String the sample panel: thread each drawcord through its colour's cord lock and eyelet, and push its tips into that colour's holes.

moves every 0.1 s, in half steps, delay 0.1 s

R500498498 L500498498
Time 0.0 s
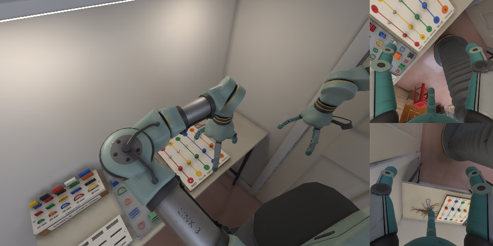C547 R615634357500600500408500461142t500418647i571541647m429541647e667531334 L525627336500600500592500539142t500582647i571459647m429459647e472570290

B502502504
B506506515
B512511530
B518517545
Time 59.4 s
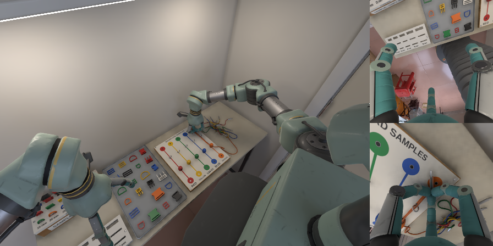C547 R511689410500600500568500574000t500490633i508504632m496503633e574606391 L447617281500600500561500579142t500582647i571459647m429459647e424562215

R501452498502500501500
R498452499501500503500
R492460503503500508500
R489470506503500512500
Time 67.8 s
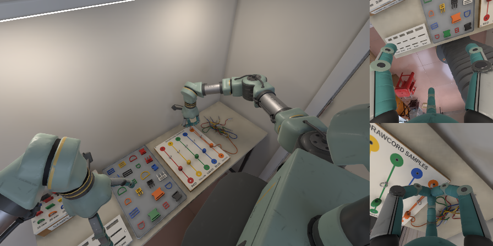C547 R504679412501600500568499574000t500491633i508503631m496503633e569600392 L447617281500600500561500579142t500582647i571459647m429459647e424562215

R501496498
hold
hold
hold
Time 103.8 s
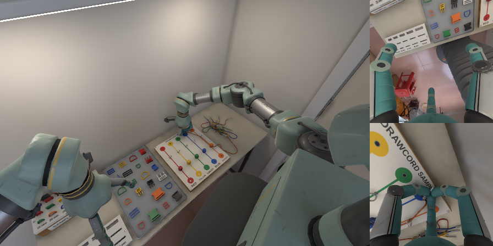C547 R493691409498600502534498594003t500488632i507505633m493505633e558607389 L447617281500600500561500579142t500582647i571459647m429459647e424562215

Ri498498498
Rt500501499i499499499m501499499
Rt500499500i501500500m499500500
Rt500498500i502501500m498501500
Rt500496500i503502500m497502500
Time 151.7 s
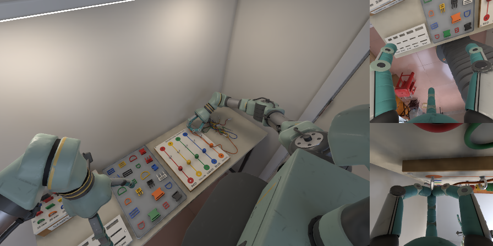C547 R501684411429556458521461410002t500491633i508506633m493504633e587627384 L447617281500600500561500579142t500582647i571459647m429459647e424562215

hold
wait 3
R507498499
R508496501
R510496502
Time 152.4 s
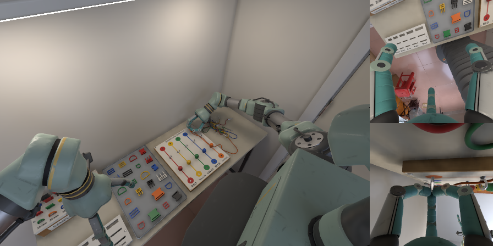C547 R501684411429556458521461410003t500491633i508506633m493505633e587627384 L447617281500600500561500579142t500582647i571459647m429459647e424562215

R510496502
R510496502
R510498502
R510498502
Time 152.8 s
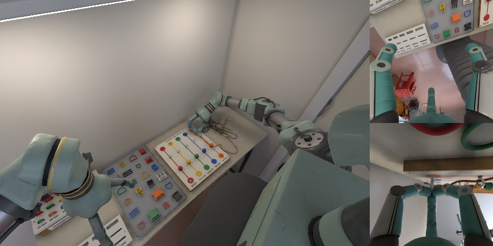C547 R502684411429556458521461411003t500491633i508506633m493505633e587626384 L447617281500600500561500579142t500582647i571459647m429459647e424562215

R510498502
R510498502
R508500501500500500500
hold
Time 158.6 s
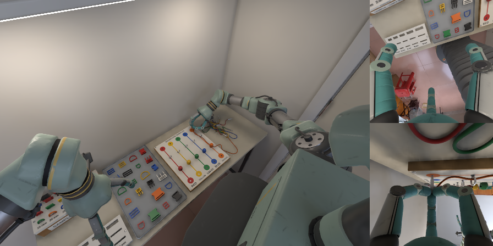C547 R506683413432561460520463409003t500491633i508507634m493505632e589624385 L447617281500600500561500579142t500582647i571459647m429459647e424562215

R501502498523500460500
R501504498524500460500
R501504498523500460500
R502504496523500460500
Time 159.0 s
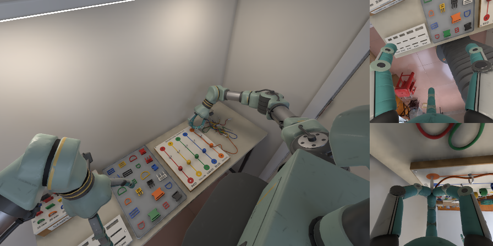C547 R506683413448580470512472405003t500490633i508507634m494504630e589617388 L447617281500600500561500579142t500582647i571459647m429459647e424562215

R502504496522500460500
R502504496524500460500
R500504496523500462500
R499504497520500465500
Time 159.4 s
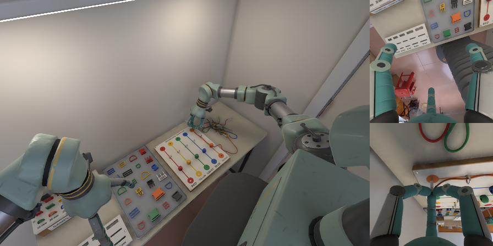C547 R506683413469593482506483402002t500490633i508508634m495504629e584612390 L447617281500600500561500579142t500582647i571459647m429459647e424562215

R501504498513500475500
hold
hold
R503506497
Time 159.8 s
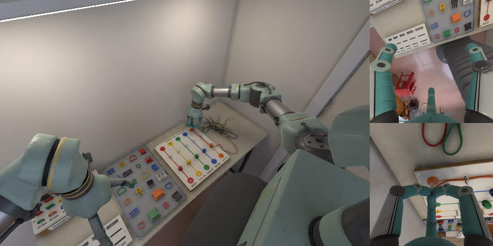C547 R506683413485598491504492400002t500490633i509507634m495503629e578609391 L447617281500600500561500579142t500582647i571459647m429459647e424562215

hold
hold
hold
R501502498
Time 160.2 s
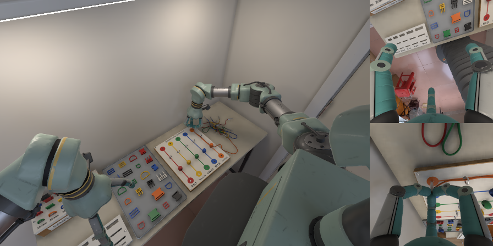C547 R506683413485598491504492400002t500490633i509507634m495503629e578609391 L447617281500600500561500579142t500582647i571459647m429459647e424562215

R501498498
R501494498
R503490499499500502500
R503488497497500507500
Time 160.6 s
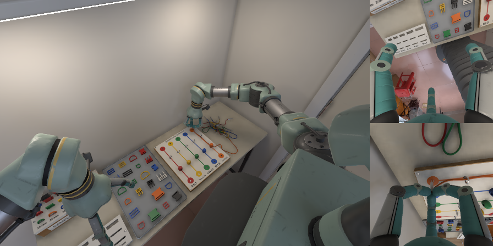C547 R506683413485599491504492400002t500491633i509506634m495503630e578609391 L447617281500600500561500579142t500582647i571459647m429459647e424562215

R503488497494500513500
R502492496491500516500i497498497m501499499
R503494497491500516500
R503496499i497498498
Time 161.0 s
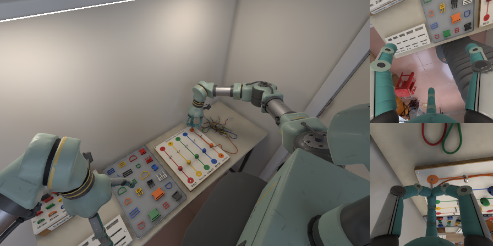C547 R506681413480597488505489401000t500491633i508505633m495504631e581609391 L447617281500600500561500579142t500582647i571459647m429459647e424562215

R501496498498500505500
hold
hold
hold
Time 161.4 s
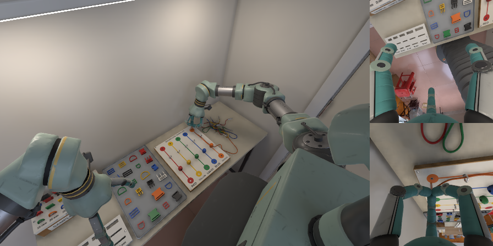C547 R506681413475596485505486401000t500491632i508505633m495504631e583610391 L447617281500600500561500579142t500582647i571459647m429459647e424562215

hold
hold
R501494498503500497500
R501492498506500492500
R502490496508500486500
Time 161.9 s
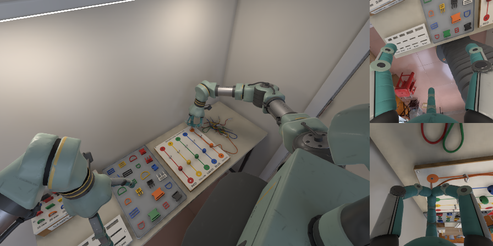C547 R506681413476596486505487401000t500491632i508505633m495504631e583610391 L447617281500600500561500579142t500582647i571459647m429459647e424562215

R502490495511500481500
R502492496512500479500
R502494496512500479500
R500498496511500481500
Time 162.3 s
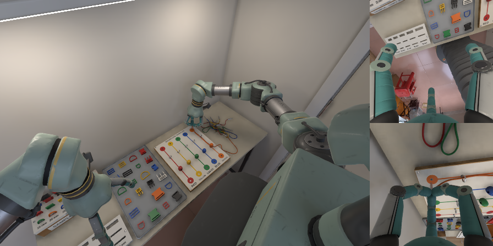C547 R507680413487599492504493400000t500491632i508505633m495504631e579608391 L447617281500600500561500579142t500582647i571459647m429459647e424562215

R500498496511500481500
R502498496509500484500
R502498496508500488500
R501498498505500494500
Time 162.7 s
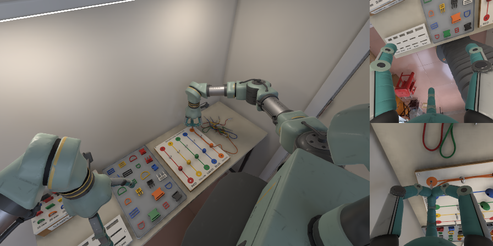C547 R507680413498600498503498400000t500491632i508505633m495504631e574606391 L447617281500600500561500579142t500582647i571459647m429459647e424562215

hold
hold
hold
hold
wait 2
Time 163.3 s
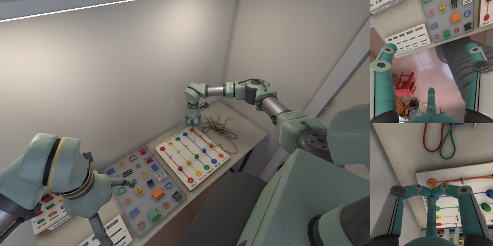C547 R507681413500600500504500400000t500491632i508505633m495504631e573606391 L447617281500600500561500579142t500582647i571459647m429459647e424562215

hold
hold
R502500496
R500502496
R500504496
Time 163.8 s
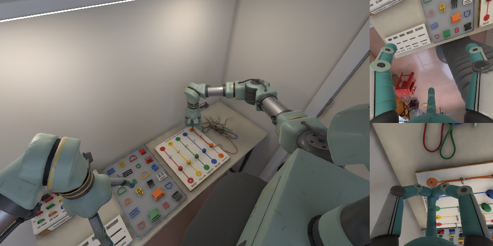C547 R507681413500600500504500400000t500491632i508505633m495504631e573606391 L447617281500600500561500579142t500582647i571459647m429459647e424562215

hold
R499502497
hold
R501502498
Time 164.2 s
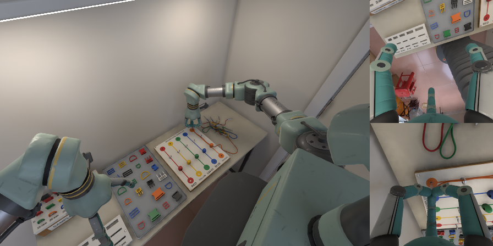C547 R507682413500600500504500400000t500491632i508505633m495504631e572606391 L447617281500600500561500579142t500582647i571459647m429459647e424562215

R501502498
R502502496
R502504496
hold
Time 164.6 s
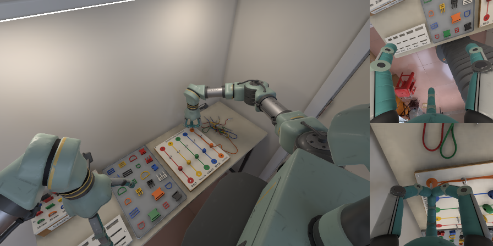C547 R507682413500600500504500400000t500492632i508505633m495504631e572607391 L447617281500600500561500579142t500582647i571459647m429459647e424562215

hold
hold
R503502499
hold
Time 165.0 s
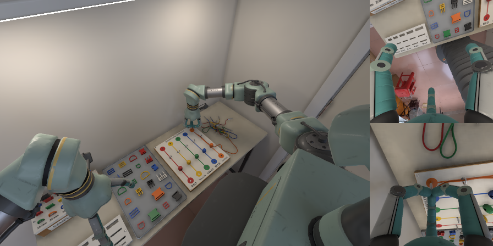C547 R506683413500600500504500400000t500491632i508505633m495504631e572607391 L447617281500600500561500579142t500582647i571459647m429459647e424562215

hold
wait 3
R503500499
R503498499
R502496496
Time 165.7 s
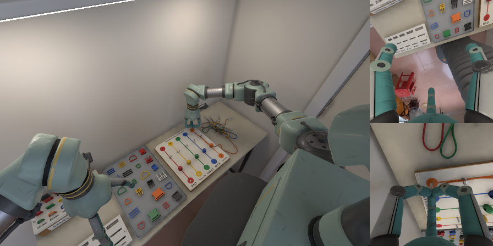C547 R506683413500600500504500400000t500491632i508505633m495504631e572607391 L447617281500600500561500579142t500582647i571459647m429459647e424562215

R502494496
hold
R501494498
hold
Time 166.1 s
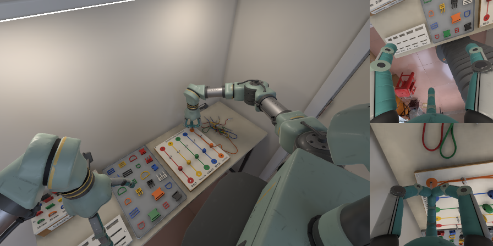C547 R507682413500600500504500400000t500491632i508505633m494504631e572606391 L447617281500600500561500579142t500582647i571459647m429459647e424562215

hold
hold
hold
hold
hold
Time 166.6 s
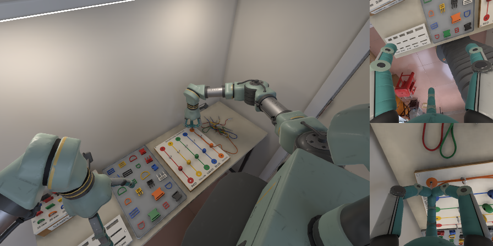C547 R506682413500600500504500400000t500491632i508505633m494504631e572606391 L447617281500600500561500579142t500582647i571459647m429459647e424562215

hold
R503496499
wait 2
R503498499
hold
R501500498
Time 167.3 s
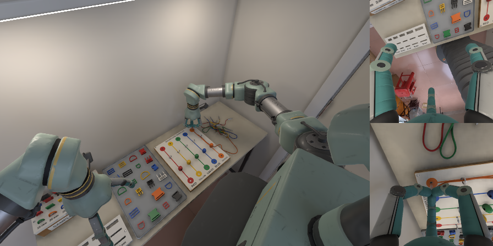C547 R507682413500600500504500400000t500491632i508505633m494504631e572606391 L447617281500600500561500579142t500582647i571459647m429459647e424562215

R501500498
R501502498
hold
hold
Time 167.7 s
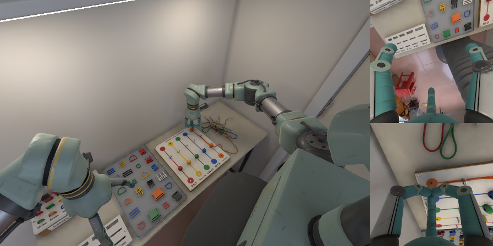C547 R507682413500600500504500400000t500491632i508505633m495504631e572607391 L447617281500600500561500579142t500582647i571459647m429459647e424562215

hold
hold
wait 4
R502500496
hold
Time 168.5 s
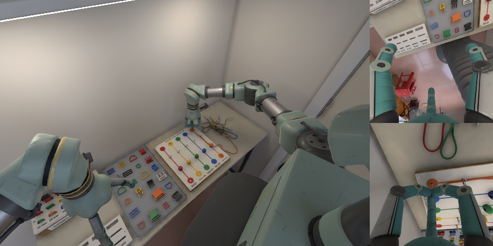C547 R507682413500600500504500400000t500491632i508505633m495504631e572607391 L447617281500600500561500579142t500582647i571459647m429459647e424562215

hold
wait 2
R500500496
R498500495
hold
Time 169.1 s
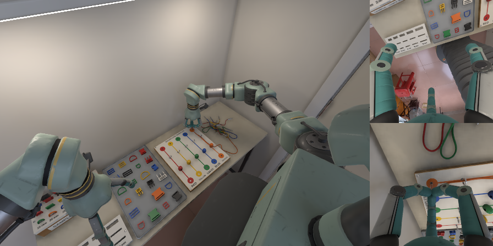C547 R507682413500600500503500400000t500491632i508505633m495504631e572607391 L447617281500600500561500579142t500582647i571459647m429459647e424562215

R498500495
R498500495
hold
R500502496
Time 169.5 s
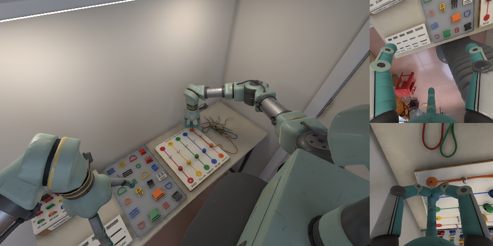C547 R506682413500600500503500400000t500491632i508505633m495504631e572607391 L447617281500600500561500579142t500582647i571459647m429459647e424562215

hold
hold
hold
hold
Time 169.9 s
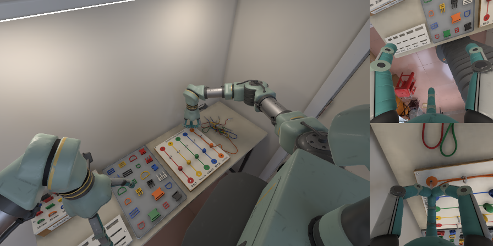C547 R506683412500600500504500400000t500491632i508505633m495504631e572607391 L447617281500600500561500579142t500582647i571459647m429459647e424562215

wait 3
R499502497
R500502496
R498502495
hold
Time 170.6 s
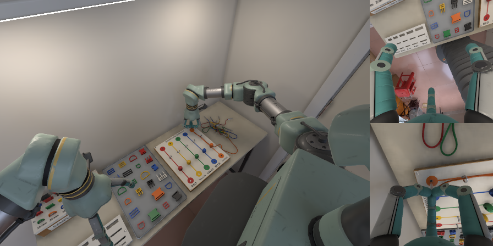C547 R505683412500600500504500400000t500491632i508505633m495504631e571607391 L447617281500600500561500579142t500582647i571459647m429459647e424562215

R500502496
R500502496
hold
R500502496
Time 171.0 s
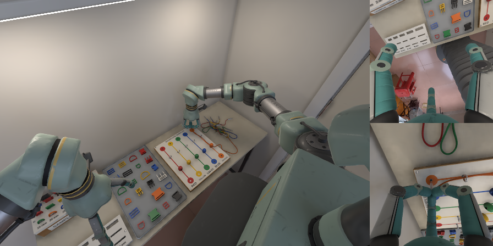C547 R505683412500600500504500400000t500491632i508505633m495504631e571607391 L447617281500600500561500579142t500582647i571459647m429459647e424562215

hold
hold
hold
hold
hold
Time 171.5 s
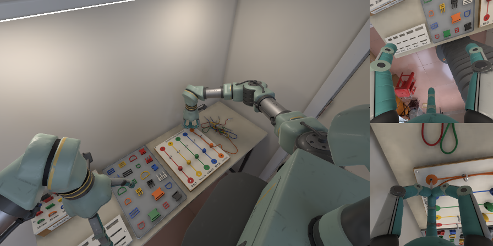C547 R505683412500600500504500400000t500491632i508505633m494504631e571607391 L447617281500600500561500579142t500582647i571459647m429459647e424562215

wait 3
R502502496
R500502496
R500504496
R500504496
R500504496
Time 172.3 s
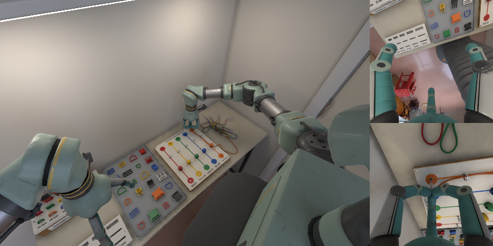C547 R504683411500600500504500400000t500491632i508505633m494504631e570607391 L447617281500600500561500579142t500582647i571459647m429459647e424562215

hold
hold
hold
hold
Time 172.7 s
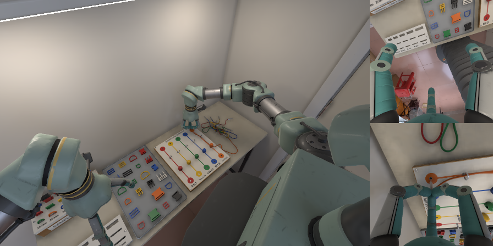C547 R504683411500600500504500400001t500491632i508505632m494504631e570607391 L447617281500600500561500579142t500582647i571459647m429459647e424562215

hold
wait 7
R506500501
R507500503
R509500504
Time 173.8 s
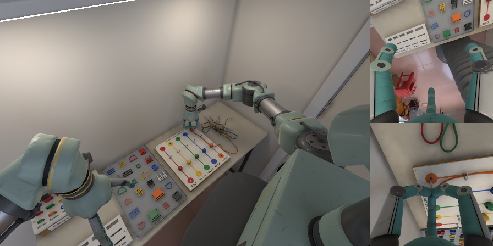C547 R504683411500600500504500400001t500491632i508505632m494504631e570607391 L447617281500600500561500579142t500582647i571459647m429459647e424562215

R509500504
R509500504
R509500504
R509500504
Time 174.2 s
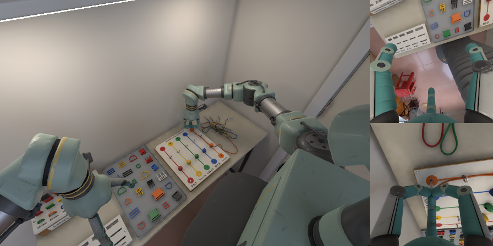C547 R505683412500600500504500400000t500491632i508504632m494504631e571607391 L447617281500600500561500579142t500582647i571459647m429459647e424562215

R509500504
R509500504
hold
R506502501
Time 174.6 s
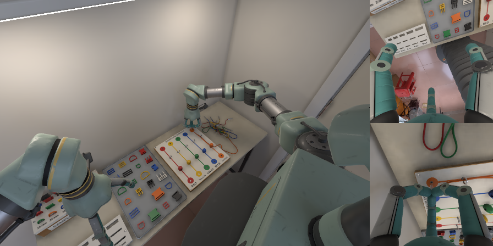C547 R506683413500600500504500400000t500491632i508504632m494504631e572607391 L447617281500600500561500579142t500582647i571459647m429459647e424562215

hold
hold
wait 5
R500502496
R498502495
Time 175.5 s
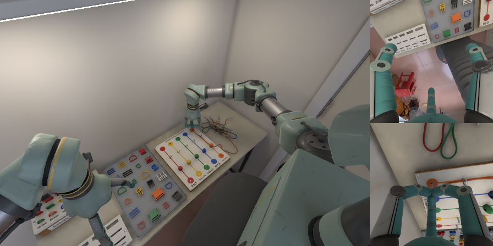C547 R507683413500600500504500400000t500491632i508504632m494504631e572607391 L447617281500600500561500579142t500582647i571459647m429459647e424562215

R494502493
R494502493501500498500
R493502490505500494500
R493502490509500489500
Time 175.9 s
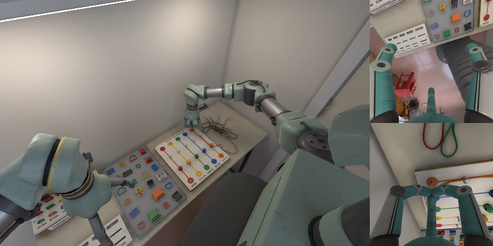C547 R506683413500600500504500400000t500491632i508504632m494504631e571607391 L447617281500600500561500579142t500582647i571459647m429459647e424562215

R493504490514500482500
R493504490516500479500
R493504490519500478500
R495504491518500480500
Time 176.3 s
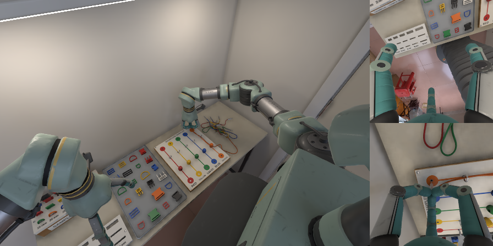C547 R504683412509599507504507400000t500491632i508504632m494504631e566606391 L447617281500600500561500579142t500582647i571459647m429459647e424562215

R497506492515500481500
R499504493512500483500
R501504494509502489500
hold
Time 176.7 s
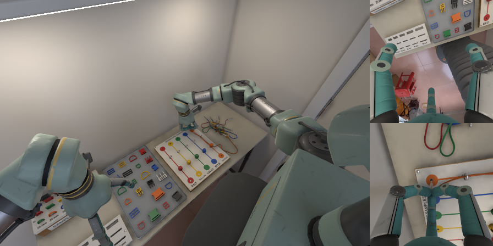C547 R503683411520596517505516401000t500491632i508505632m494504631e558605389 L447617281500600500561500579142t500582647i571459647m429459647e424562215

hold
hold
hold
R503502499502500496500
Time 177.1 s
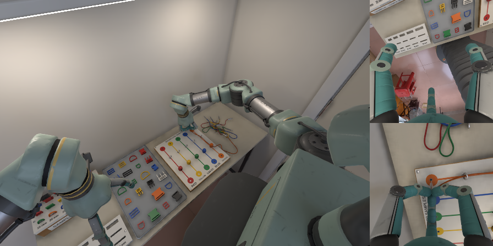C547 R503684410522596519505518402000t500491632i508505632m494504631e557605389 L447617281500600500561500579142t500582647i571459647m429459647e424562215

R501502498505500494500
R499504497507500490500
R500504496509500491500
R502502496506500492500
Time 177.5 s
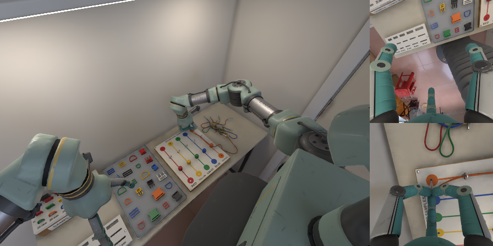C547 R503684410525594521506520402000t500491632i508505632m494504631e554605389 L447617281500600500561500579142t500582647i571459647m429459647e424562215

hold
hold
hold
hold
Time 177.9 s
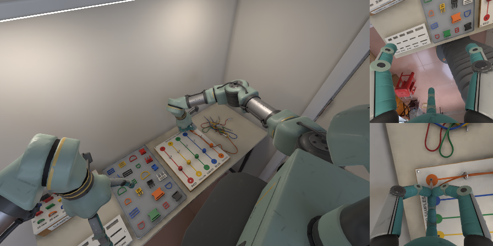C547 R502684410528593524507523403000t500491632i508505632m494504631e552605388 L447617281500600500561500579142t500582647i571459647m429459647e424562215

R503502499503500497500
R502502496505500494500
R500502496509500491500
R500500496509500491500
